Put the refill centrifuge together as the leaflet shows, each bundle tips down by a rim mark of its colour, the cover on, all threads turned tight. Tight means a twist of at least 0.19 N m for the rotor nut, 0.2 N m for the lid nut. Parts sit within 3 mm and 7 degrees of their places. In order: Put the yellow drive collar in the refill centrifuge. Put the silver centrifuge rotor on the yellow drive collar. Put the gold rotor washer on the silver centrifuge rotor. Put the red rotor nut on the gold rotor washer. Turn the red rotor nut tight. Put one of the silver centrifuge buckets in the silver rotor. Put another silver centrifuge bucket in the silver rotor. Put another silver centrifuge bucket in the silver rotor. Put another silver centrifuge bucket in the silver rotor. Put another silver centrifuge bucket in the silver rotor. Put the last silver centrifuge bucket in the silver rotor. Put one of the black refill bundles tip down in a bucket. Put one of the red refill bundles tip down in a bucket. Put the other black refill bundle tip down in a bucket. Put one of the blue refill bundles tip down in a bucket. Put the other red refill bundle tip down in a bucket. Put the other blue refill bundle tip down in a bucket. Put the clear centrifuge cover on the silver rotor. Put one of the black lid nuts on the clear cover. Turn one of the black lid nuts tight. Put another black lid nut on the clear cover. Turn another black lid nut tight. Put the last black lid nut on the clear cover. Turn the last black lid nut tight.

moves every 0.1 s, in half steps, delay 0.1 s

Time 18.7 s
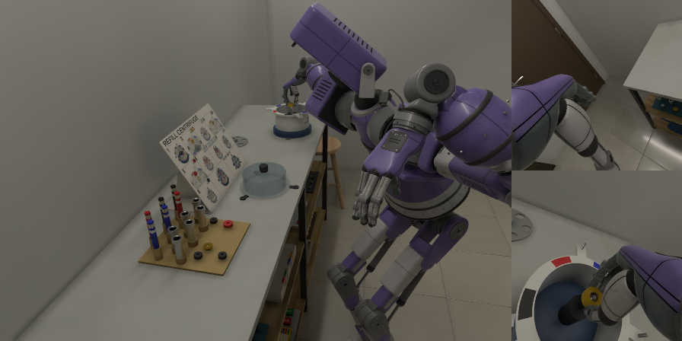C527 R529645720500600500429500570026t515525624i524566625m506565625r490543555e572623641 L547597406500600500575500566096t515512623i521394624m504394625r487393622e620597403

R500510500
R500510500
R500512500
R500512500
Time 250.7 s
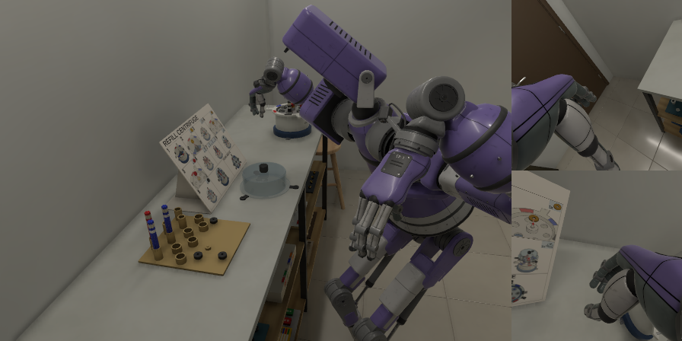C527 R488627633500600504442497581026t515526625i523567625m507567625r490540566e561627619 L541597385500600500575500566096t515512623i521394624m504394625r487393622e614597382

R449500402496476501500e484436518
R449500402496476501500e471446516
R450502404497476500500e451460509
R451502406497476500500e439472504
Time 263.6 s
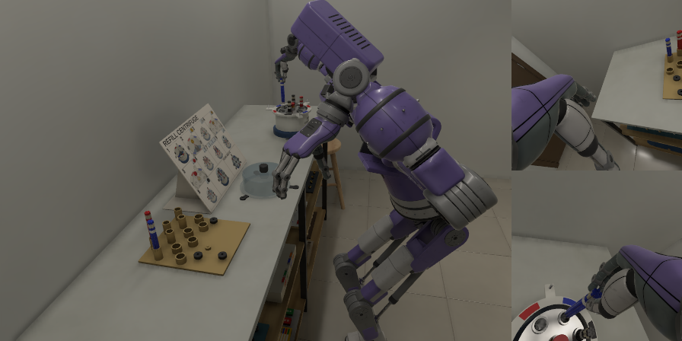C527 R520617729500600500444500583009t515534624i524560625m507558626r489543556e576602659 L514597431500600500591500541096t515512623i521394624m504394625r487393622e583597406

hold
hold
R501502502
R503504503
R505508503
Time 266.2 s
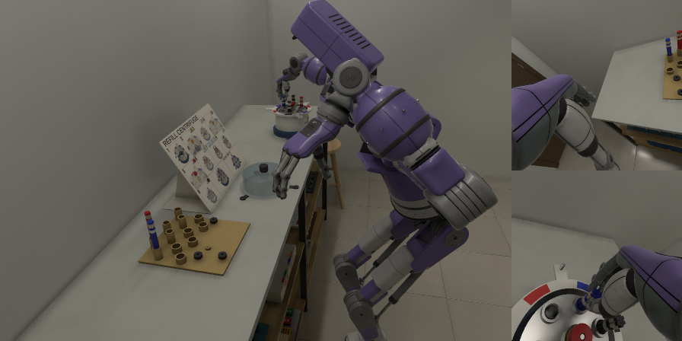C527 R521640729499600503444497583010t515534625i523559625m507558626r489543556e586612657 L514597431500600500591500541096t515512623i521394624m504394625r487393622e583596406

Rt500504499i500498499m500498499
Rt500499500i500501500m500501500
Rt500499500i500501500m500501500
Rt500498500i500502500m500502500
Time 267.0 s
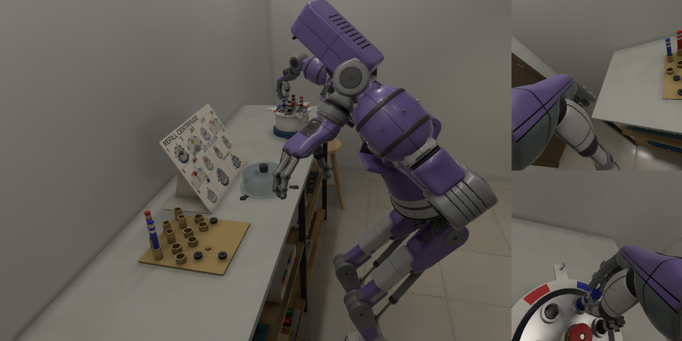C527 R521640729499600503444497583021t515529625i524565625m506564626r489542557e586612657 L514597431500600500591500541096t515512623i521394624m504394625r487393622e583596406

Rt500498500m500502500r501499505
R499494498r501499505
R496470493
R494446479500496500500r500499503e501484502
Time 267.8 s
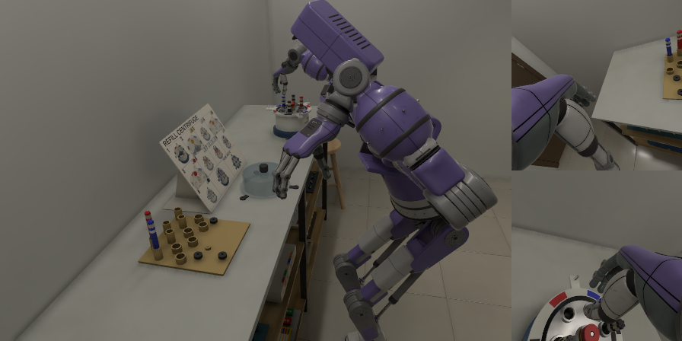C527 R516628715498600504437496577027t515526625i524567625m506568625r490540566e588611656 L514597431500600500591500541096t515512623i521394624m504394625r487393622e583597406

R463492398499480498500
R463492398497480500500
R461492395496478498500
R461492395496478498500e494494502
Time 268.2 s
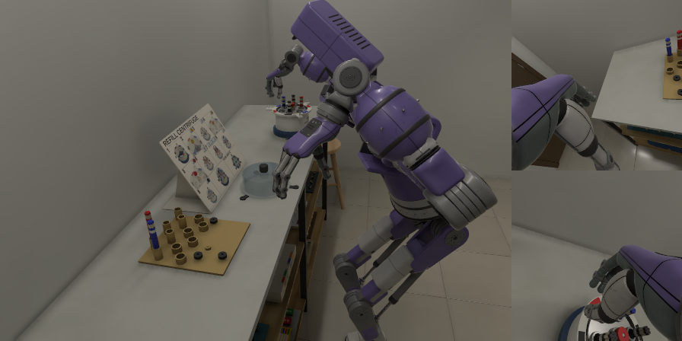C527 R508626693499600504426497567027t515526625i524567625m506568625r490540566e590614656 L514597431500600500591500541096t515512623i521394624m504394625r487393622e583597406

R461492395497480500500e493490504
R462492397497480500500e484486505
R463492401499480498500e479486506
R467492409499482498500e477486506
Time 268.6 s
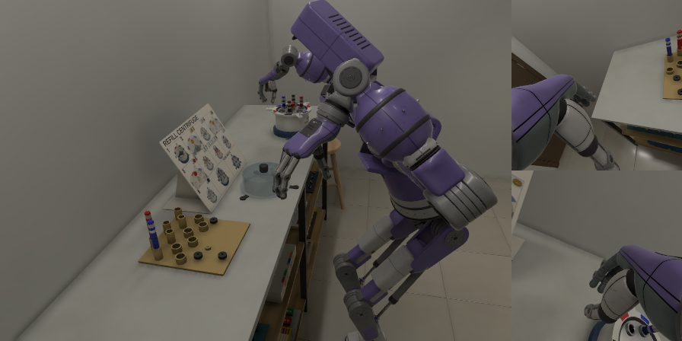C527 R500624670499600503417498555027t515526625i524567625m506568625r490540566e588612656 L514597431500600500591500541096t515512623i521394624m504394625r487393622e583597406

R471492423497484500500e477482506
R480494447497488500500
R490498472
hold
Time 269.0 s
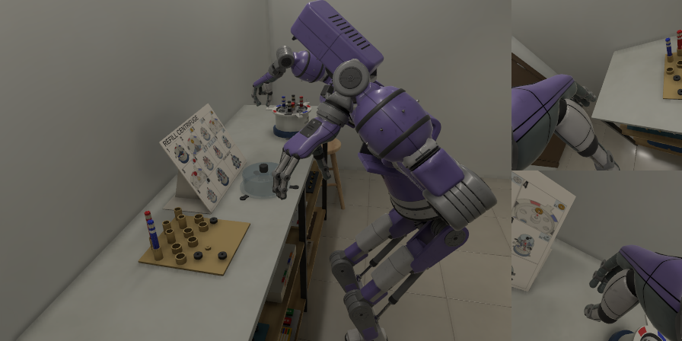C527 R494623656499600502411499546027t515526625i524567625m506568625r490540566e583608658 L514597431500600500591500541096t515512623i521394624m504394625r487393622e583597406

hold
R500500500
hold
B502504504
B504510511
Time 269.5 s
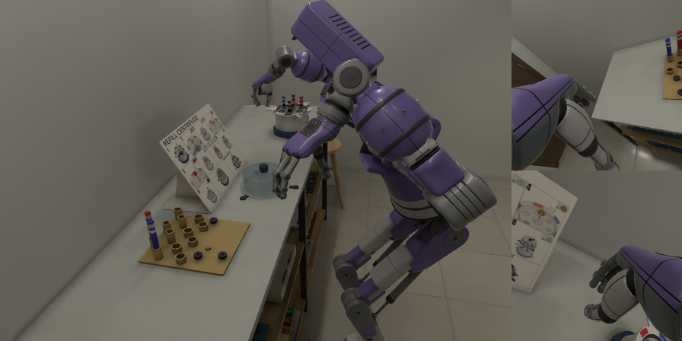C527 R494623655499600501411499546027t515526625i524567625m506568625r490540566e582608658 L514597430500600500591500541096t515512623i521394624m504394625r487393622e583597406

B507516519
B510523527
B512528533
B513531536
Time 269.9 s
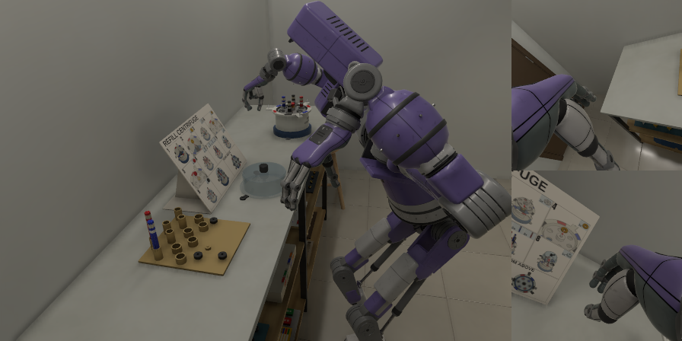C527 R483623640499600501408499540027t515526625i524567625m506568625r490540566e573608650 L518597417500600500588500547096t515512623i521394624m504394625r487393622e587597399

B513533539
B514534540
B514533539
B513532538
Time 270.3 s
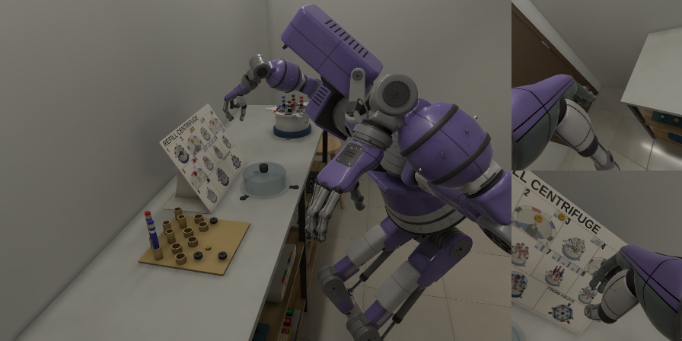C527 R466623611499600501404499529027t515526625i524567625m506568625r490540566e554608632 L527597394500600500582500557096t515512623i521394624m504394625r487393622e597597384

B511528533
B510524528
B507517520
B505511514
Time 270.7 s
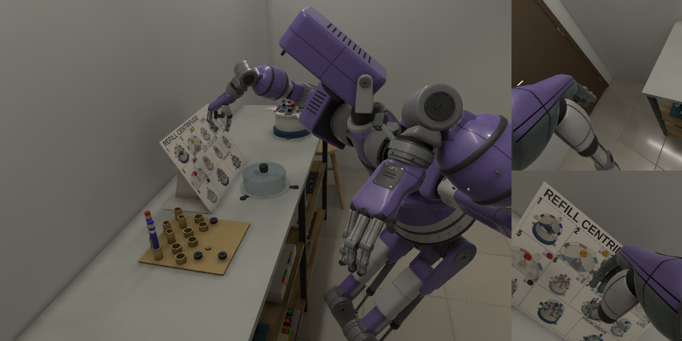C527 R455622588499600502402499520027t515526625i524567625m506568625r490540566e539608615 L536597377500600500576500564096t515512623i521394624m504394625r487393622e608597373

B502505506
hold
hold
hold
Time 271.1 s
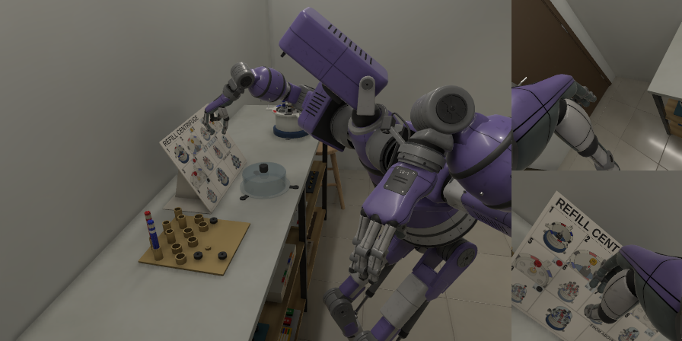C527 R453623582499600501402499518027t515526625i524567625m506568625r490540566e536608610 L538597373500600500575500566096t515512623i521394624m504394625r487393622e611597370

hold
hold
R486496470500496500500
R469490440500490500500
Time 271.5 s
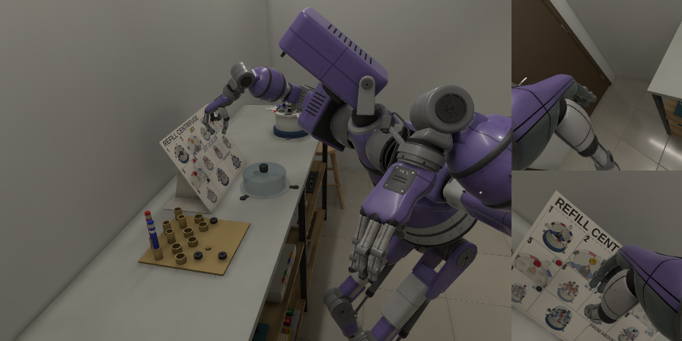C527 R452623581499600501402499518027t515526625i524567625m506568625r490540566e536608610 L538597373500600500575500566096t515512623i521394624m504394625r487393622e611597370

R457486416500486500500
R454484409500486500500
R454484406500486500500
R453486404499486498500
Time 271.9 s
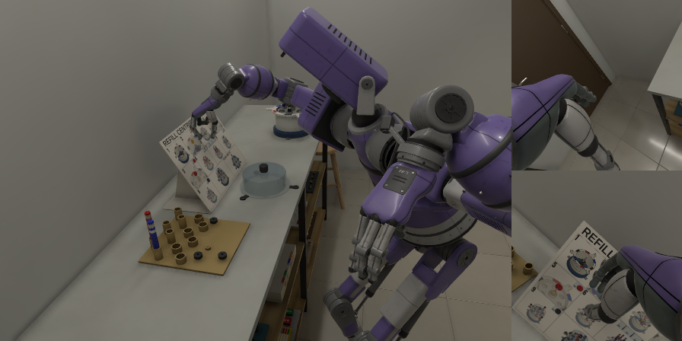C527 R443619563499600502400499508027t515526625i524567625m506568625r490540566e524599607 L538597373500600500575500566096t515512623i521394624m504394625r487393622e611597370

R453488404497486500500
R451494406498484501500
R451506403498484501500e431468448
R451520403500484500500
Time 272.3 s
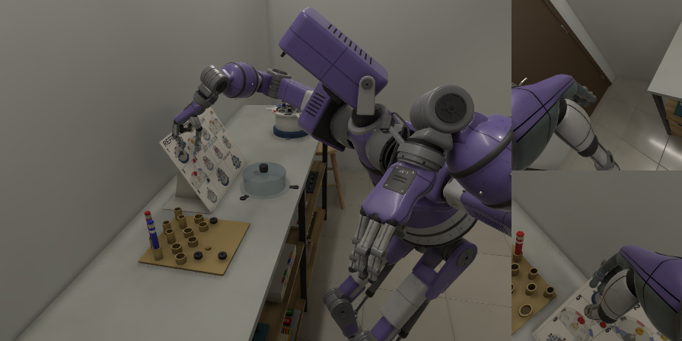C527 R432617542500600501400500496027t515526625i524567625m506568625r490540566e508588598 L538597373500600500575500566096t515512623i521394624m504394625r487393622e611597370

R452530407498486501500
R454532409498486501500
R454534409498486501500
R454534409498486501500
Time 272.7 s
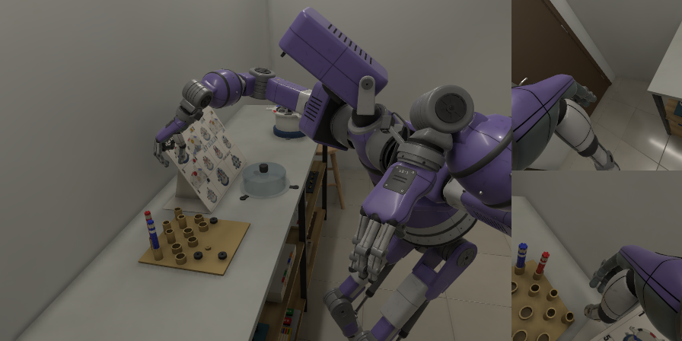C527 R422624521500600500401500485027t515526625i524567625m506568625r490540566e494584585 L538597373500600500575500566096t515512623i521394624m504394625r487393622e611597370

R454534409498484501500
R453534411500486503500e452508423
R456536415498486501500e455514420
R459536422498488501500e466520430
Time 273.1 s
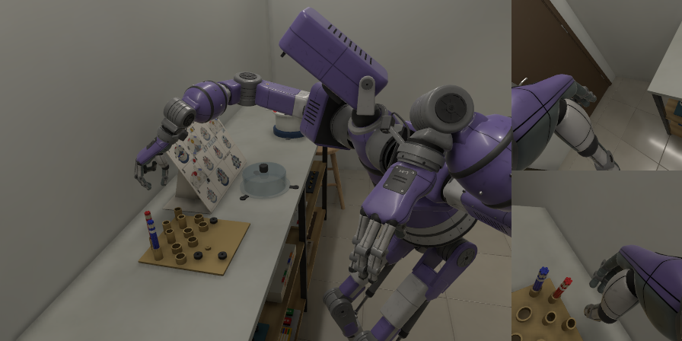C527 R412632500500600500403501474027t515526625i524567625m506568625r490540566e483583569 L538597373500600500575500566096t515512623i521394624m504394625r487393622e611597370

R471538446500492503500
R483538470501494502500
R492524491
R497508500498500501500
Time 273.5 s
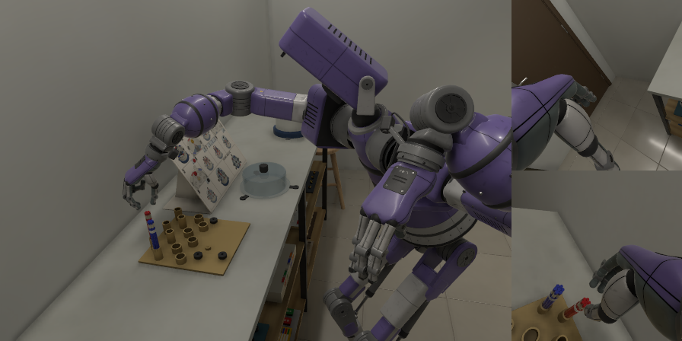C527 R406639490501600501405501468027t515526625i524567625m506568625r490540566e477587556 L538597373500600500575500566096t515512623i521394624m504394625r487393622e611597370

hold
hold
R500500500
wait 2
R501500502
hold
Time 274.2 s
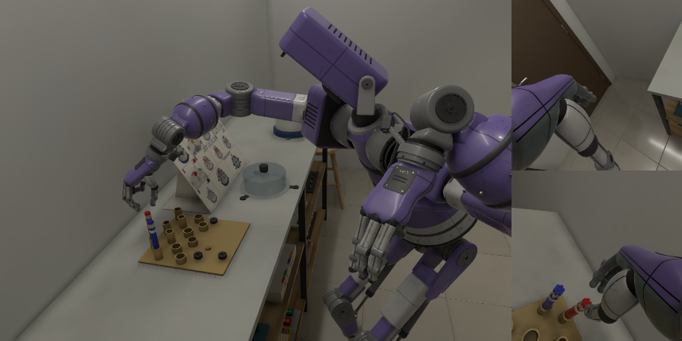C527 R406640490500600500405500468027t515526625i524567625m506568625r490540566e477587556 L538597373500600500575500566096t515512623i521394624m504394625r487393622e611597370

hold
hold
R498518501
R498536501
R498542501
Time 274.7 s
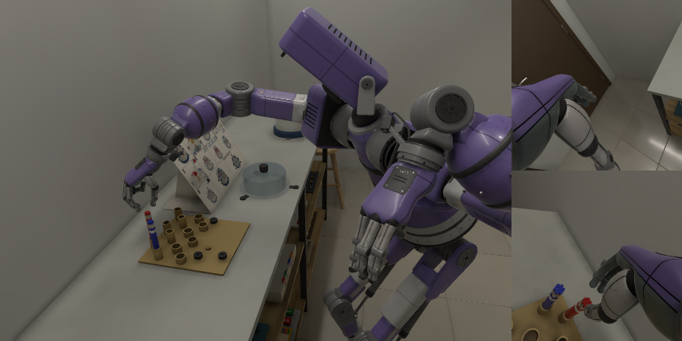C527 R406641490500600500405500468027t515526625i524567625m506568625r490540566e477588556 L538597373500600500575500566096t515512623i521394624m504394625r487393622e611597370

R500534500
R502520499
hold
R500500500
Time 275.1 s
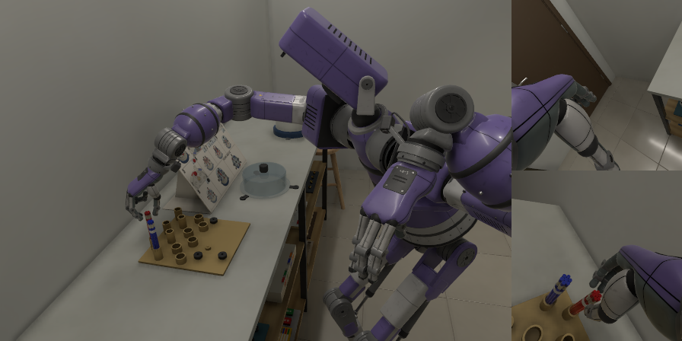C527 R406648490500600500405500469027t515526625i524567625m506568625r490540566e477591556 L538597373500600500575500566096t515512623i521394624m504394625r487393622e611597370

hold
Rt500504500i500498500m500497500
Rt500506500i500496500m500495500
Rt500506500m500495500
Rt500505500i500496500m500495500
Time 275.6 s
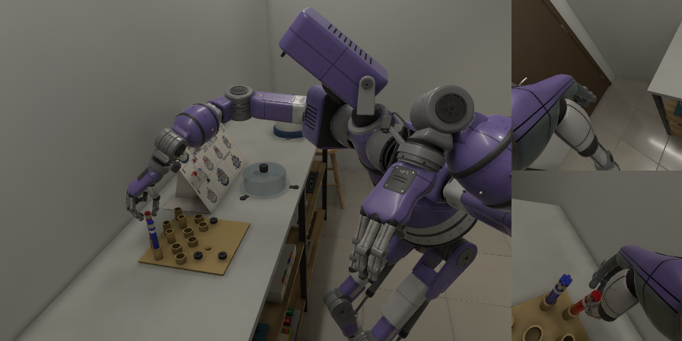C527 R406648490500600500405500468019t515530625i524565625m506564625r490540566e477591556 L538597373500600500575500566096t515512623i521394624m504394625r487393622e611597370

Rt500505500i500496500m500495500
Rt500505500i500496501m500495500
Rt500500499i500496500m500500499
Rt500500499i500494500
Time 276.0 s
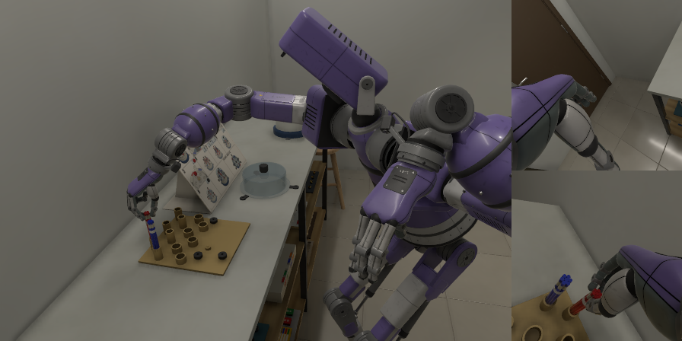C527 R406648490500600500405500468012t515533625i524561626m506560626r490540566e477591556 L538597373500600500575500566096t515512623i521394624m504394625r487393622e611597370

Rt500508498i499498499m500496498
Rt501515496i499496498m500493498r500500498
Ri499497498r500500497
Rt501514496i499494498m499493498
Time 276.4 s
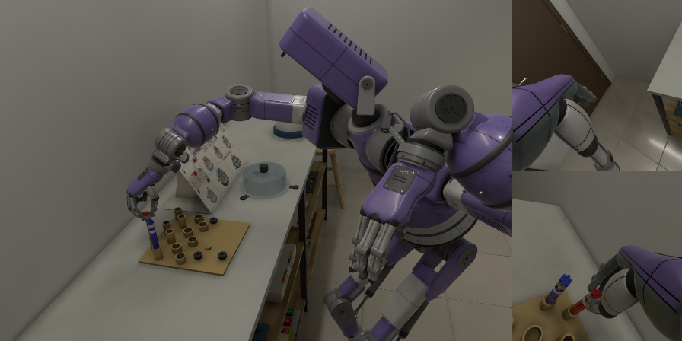C527 R406648490500600500405500468010t515534625i524560626m507560625r490540565e477591556 L538597373500600500575500566096t515512623i521394624m504394625r487393622e611597370

Rm499492497r500500497
Rt501514496r500500497
Ri498493498
R500496500r500501497
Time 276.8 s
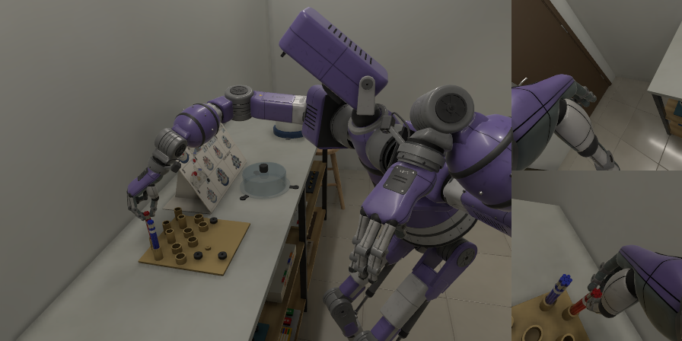C527 R406648490500600500405500468009t515535625i524560626m506559625r490540561e477591556 L538597373500600500575500566096t515512623i521394624m504394625r487393622e611597370

R500468500t501515495
R500436500i499492497m500492497r500501497
R503412500
R507404502t501516495r500501498e508466504
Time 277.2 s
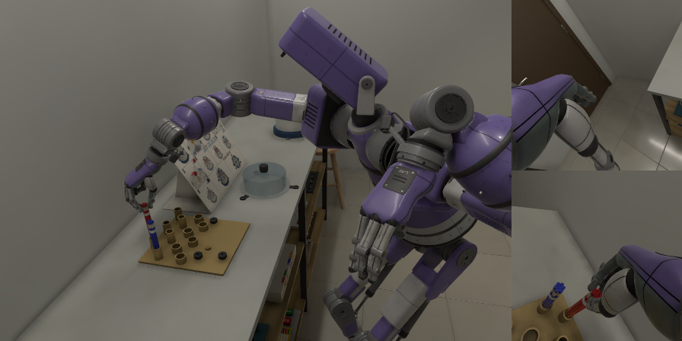C527 R406639490500600500405500469009t515535625i524560625m506559625r490541557e477587557 L538597373500600500575500566096t515512623i521394624m504394625r487393622e611597370

R521402506e512464511
R537406514m500491496r500501499e518460522
R552410517t501517494e523462531
R556414518t502518493i498491497m499490495
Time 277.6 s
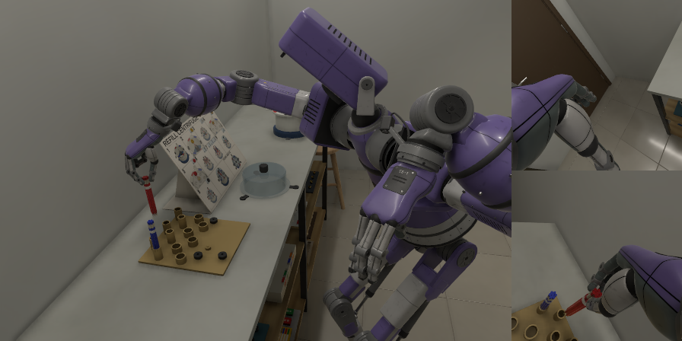C527 R412618492500600500405500469009t515535625i525559625m507559626r490543556e480579559 L538597373500600500575500566096t515512623i521394624m504394625r487393622e611597370

R556420518
R554424518
R543440514
R533456509
